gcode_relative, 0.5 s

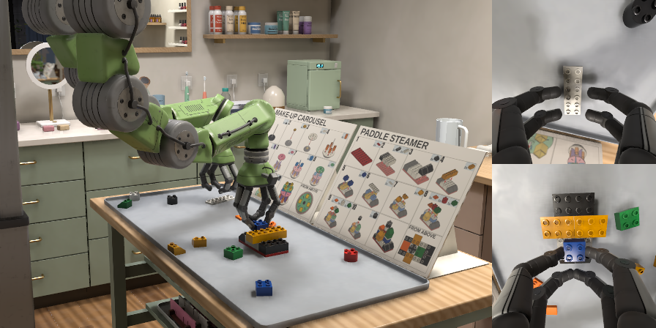R 492 -8 882, 0 0 -100, -100 -1 0, 25, tips 18 -19 146, 18 22 146, -18 4 142, -18 -6 142. L 582 369 854, 0 0 -100, -28 96 0, 34, tips 19 25 130, 18 -25 131, -18 -25 130, -18 25 131. Base. Camera -249 -1289 1348, 48 85 -21, 87 -49 0

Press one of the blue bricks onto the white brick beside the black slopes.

T1 G91 G1 X0.3 Y-2.5 Z-8.0 A0.0 B0.0 C0.0 S9.7
T2 G91 G1 X0.0 Y0.0 Z0.0 A0.0 B0.0 C0.0 S33.9
